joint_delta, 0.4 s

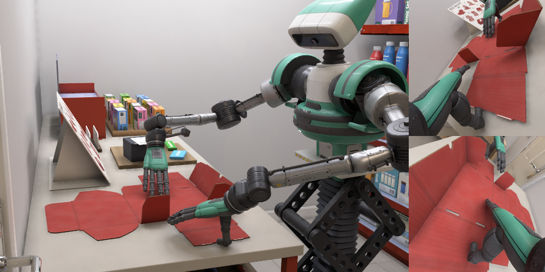R joints 55 37 -52 77 83 -74 -57, 535 -155 877, 1 -9 -100, 14 99 -8, 96, tips 16 16 107, 27 149 89, 9 155 100, -18 147 95, -38 124 84. L joints 62 71 -78 97 108 -33 -42, 505 256 882, 11 -13 -98, -64 75 -17, 96, tips 12 -14 107, 27 -143 97, 4 -153 102, -17 -145 97, -38 -124 85. Torso joints 295. Base. Camera 840 1270 1379, -29 -93 -22, -95 30 1

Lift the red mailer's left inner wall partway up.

R506488481483484486492500t499500501i500501498m510484514r500500500l500501499 L330480655399902448172499t503499500i500501501m500500500l500500500 B500500500
